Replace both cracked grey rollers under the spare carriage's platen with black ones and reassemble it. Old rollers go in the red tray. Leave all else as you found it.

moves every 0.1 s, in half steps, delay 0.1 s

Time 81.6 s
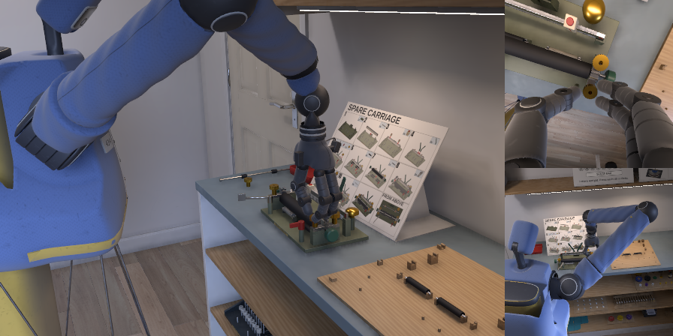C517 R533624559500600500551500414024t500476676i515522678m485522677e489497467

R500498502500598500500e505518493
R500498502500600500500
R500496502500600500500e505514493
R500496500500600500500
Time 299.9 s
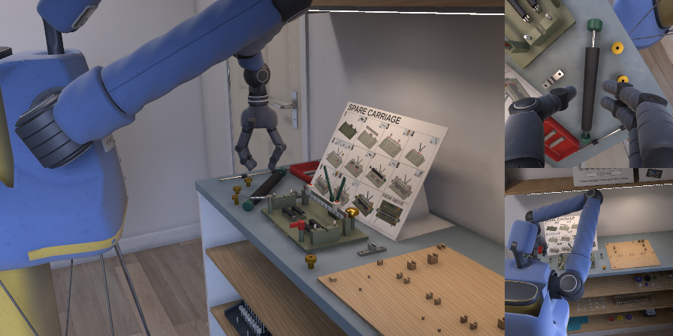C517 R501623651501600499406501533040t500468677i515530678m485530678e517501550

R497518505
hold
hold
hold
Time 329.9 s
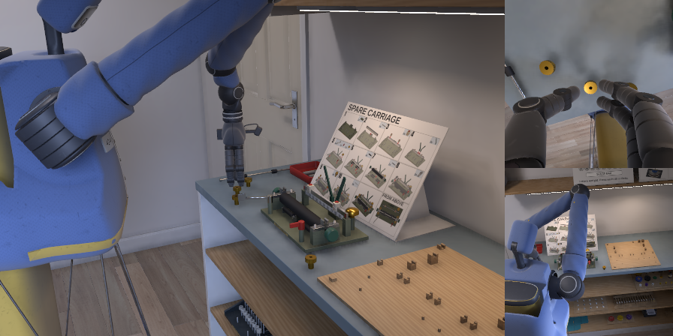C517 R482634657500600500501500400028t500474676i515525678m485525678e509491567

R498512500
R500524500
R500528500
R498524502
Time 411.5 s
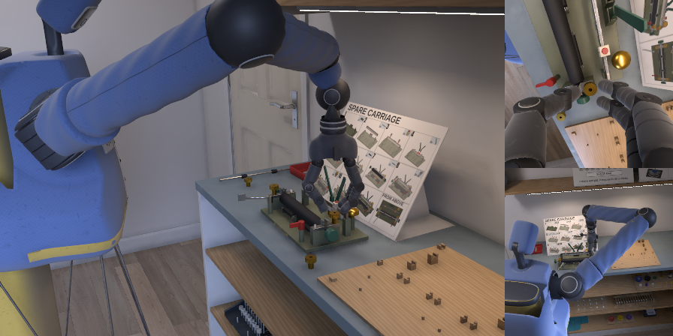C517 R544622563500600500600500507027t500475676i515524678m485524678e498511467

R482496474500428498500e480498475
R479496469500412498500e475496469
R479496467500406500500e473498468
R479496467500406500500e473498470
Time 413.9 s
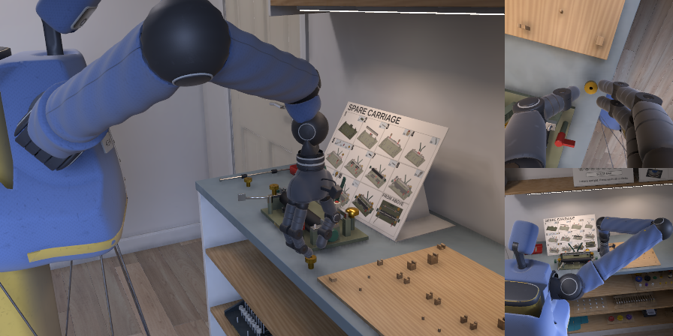C517 R529634534500600500419500442028t500474676i515524678m485524678e479513444

hold
R498498500
R498508500
R498520500
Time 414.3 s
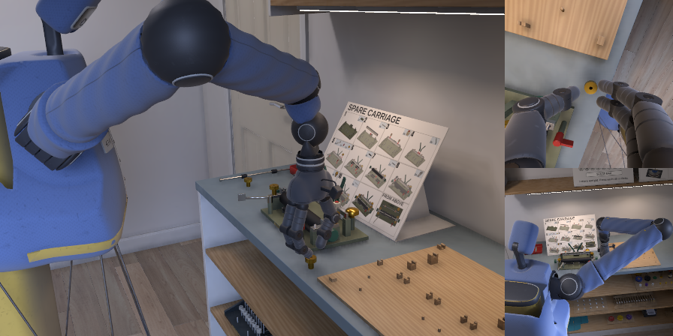C517 R529634534500600500419500441028t500474676i515524678m485524678e479513444

R498526500
R498524500e503512495
R496514501
R496504503
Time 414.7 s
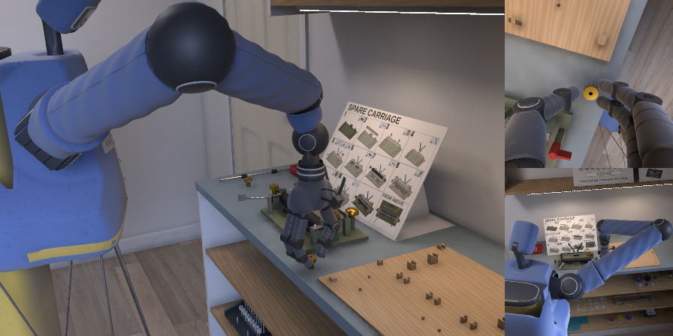C517 R529640534500600500419500441028t500474676i515524678m485524678e481516445

hold
Rt500504500i500496500m500494500
hold
Rt500504500i500496500m500494500
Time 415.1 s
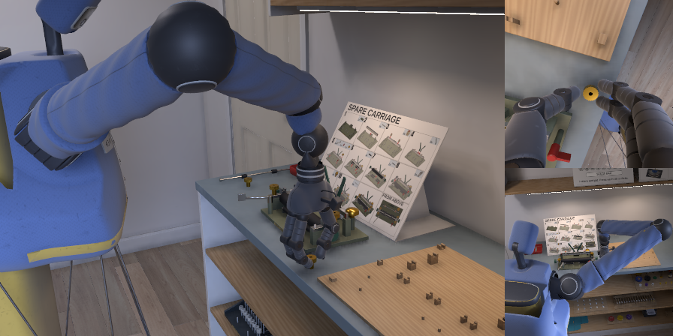C517 R529640534500600500419500441024t500476676i515523678m485522678e481516445

Rt500504500i500496500m500496499
Rt500504500i500496500
Rt500502499i500499499
Rm500497499
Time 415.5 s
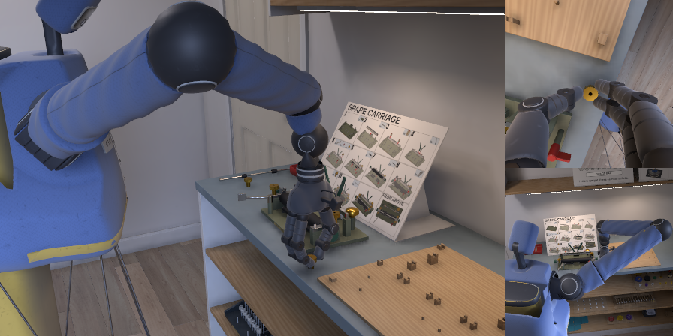C517 R529640534500600500419500441016t500479677i515518678m485518678e481516445

Rt500503499i500498499m500496499
Ri500498500
hold
hold
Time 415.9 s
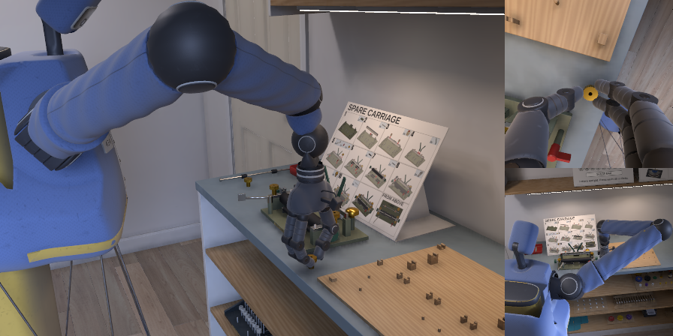C517 R529640534500600500419500441016t500480676i515518678m485517678e481516445

hold
R498480500500476500500
R498460500500450500500
R498440502500426498500i500498499e479472497
R497430507500410498500t500503499i500497499m500496499e478462501
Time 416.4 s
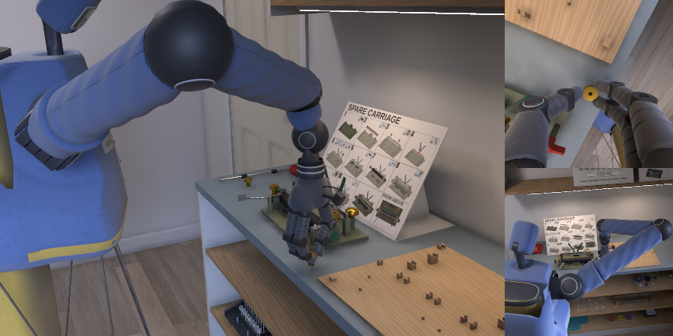C517 R529637534500600500430500428016t500480676i515518678m485517678e479514444

R498430514500400500500t500504499e485462510
R501440524498396500500e496466517
R503456536498396500500e508464529
R503468550500396500500e516464540
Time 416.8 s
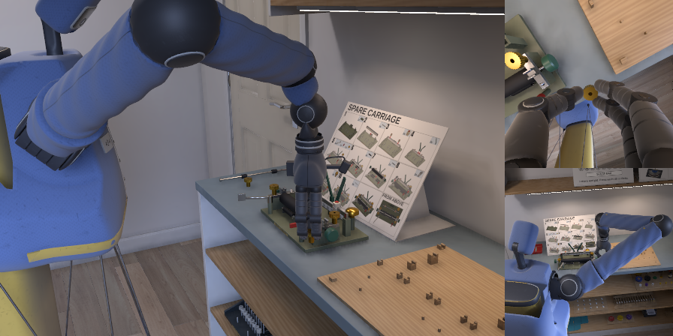C517 R529623537500600500501500400015t500480676i515518677m485517678e477504448

R503480564500396500500e527468549
R502490572500398500500e534472556
R504496566500412500500e534478552
R504498554500426500500e533502534
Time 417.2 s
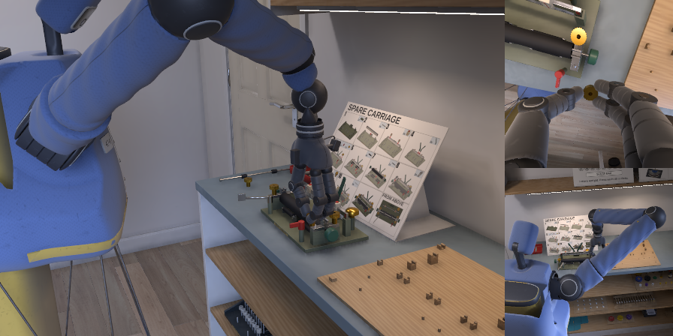C517 R530620548500600500562500421015t500480676i515518677m485517678e482498457

R501504534502444498500e527530506
R498512514502460500500e519534493
R499510504502478500500
hold
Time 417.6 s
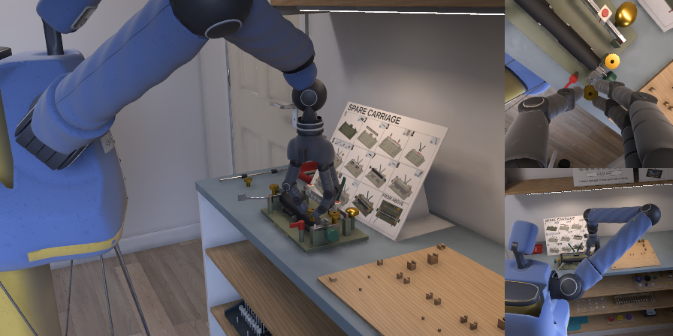C517 R531622556500600500590500457015t500480676i515518677m485517678e488500462

hold
R496496503
hold
R501500504
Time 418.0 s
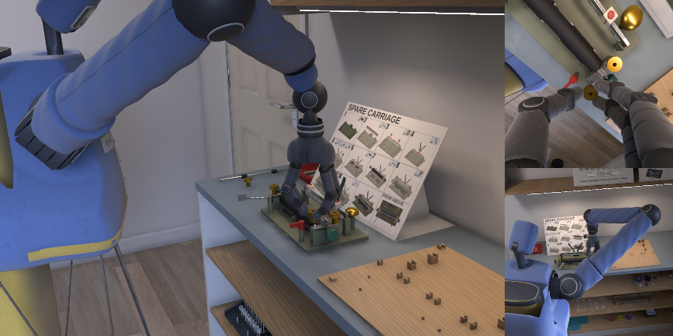C517 R531622556500600500591500458015t500480676i515518677m485517678e488500462

R501500508
R501502510
R501502510
R503502508
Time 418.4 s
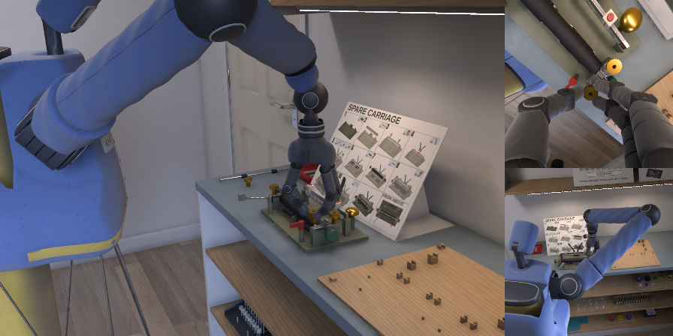C517 R532622557500600500591500458015t500480676i515518677m485517678e489500463

R501504508
R499506506
R498506502
R498506500
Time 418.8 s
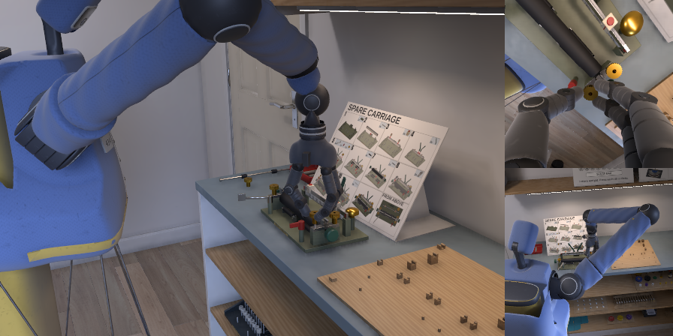C517 R532624559500600500591500458015t500480676i515518677m485517678e490501464

R498506500
R498504502
hold
R498496502
